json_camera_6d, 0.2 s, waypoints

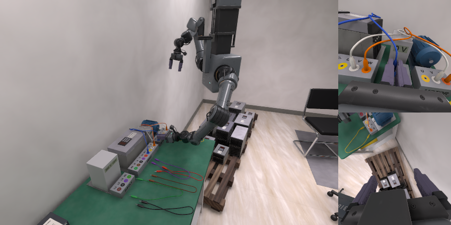R 50 -375 1500, -14 92 37, -74 -34 58, 94. L -74 179 1307, -90 5 44, 38 -41 83, 10. Base. Camera 817, -2 -89 -45
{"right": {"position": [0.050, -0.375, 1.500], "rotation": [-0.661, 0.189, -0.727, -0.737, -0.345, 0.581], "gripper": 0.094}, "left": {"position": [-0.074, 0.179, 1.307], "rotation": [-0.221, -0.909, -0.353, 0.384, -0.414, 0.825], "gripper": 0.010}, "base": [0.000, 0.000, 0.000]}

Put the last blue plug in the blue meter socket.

{"right": {"position": [0.050, -0.375, 1.500], "rotation": [-0.661, 0.189, -0.727, -0.737, -0.345, 0.581], "gripper": 0.094}, "left": {"position": [-0.070, 0.184, 1.310], "rotation": [-0.223, -0.909, -0.353, 0.385, -0.415, 0.824], "gripper": 0.000}, "base": [0.000, 0.000, 0.000]}
